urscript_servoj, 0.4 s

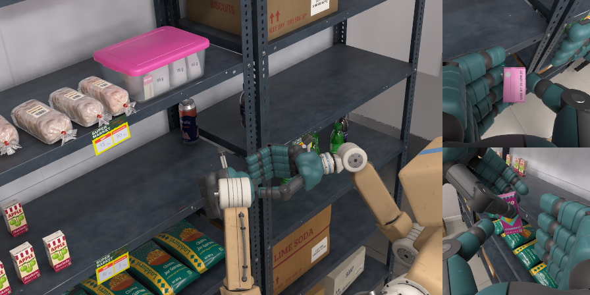R joints 35 12 116 58 -69 66, 602 -5 1334, 56 82 -13, 83 -55 12, 66, tips 0 -47 180, 43 44 184, 14 44 184, -14 44 184, -43 44 184. L joints 51 20 112 44 -99 101, 638 85 1329, 65 -51 -57, -55 -83 12, 26, tips 0 26 178, 43 -26 183, 14 -26 183, -14 -26 183, -43 -26 183. Torso joints 632. Camera -362 987 2299, 64 -57 -52, -69 -72 -6
servoj([0.6088, 0.2165, 2.0324, 1.0157, -1.2124, 1.1507]) # right
rq_move(148) # right
set_thumb([0.000, -0.047, 0.180]) # right
set_index([0.043, 0.044, 0.184]) # right
set_middle([0.014, 0.044, 0.184]) # right
set_ring([-0.014, 0.044, 0.184]) # right
set_little([-0.043, 0.044, 0.184]) # right
servoj([0.8839, 0.3440, 1.9582, 0.7683, -1.7344, 1.7659]) # left
rq_move(213) # left
set_thumb([0.000, 0.026, 0.178]) # left
set_index([0.043, -0.026, 0.183]) # left
set_middle([0.014, -0.026, 0.183]) # left
set_ring([-0.014, -0.026, 0.183]) # left
set_little([-0.043, -0.026, 0.183]) # left
set_torso([0.632])

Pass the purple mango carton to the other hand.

servoj([0.6242, 0.2263, 2.0341, 1.0183, -1.2169, 1.1670]) # right
rq_move(147) # right
set_thumb([0.000, -0.047, 0.181]) # right
set_index([0.043, 0.045, 0.184]) # right
set_middle([0.014, 0.045, 0.184]) # right
set_ring([-0.014, 0.045, 0.184]) # right
set_little([-0.043, 0.045, 0.184]) # right
servoj([0.9004, 0.3523, 1.9557, 0.7770, -1.7398, 1.7758]) # left
rq_move(238) # left
set_thumb([0.000, 0.004, 0.169]) # left
set_index([0.043, -0.016, 0.180]) # left
set_middle([0.014, -0.014, 0.179]) # left
set_ring([-0.014, -0.014, 0.179]) # left
set_little([-0.043, -0.016, 0.180]) # left
set_torso([0.591])
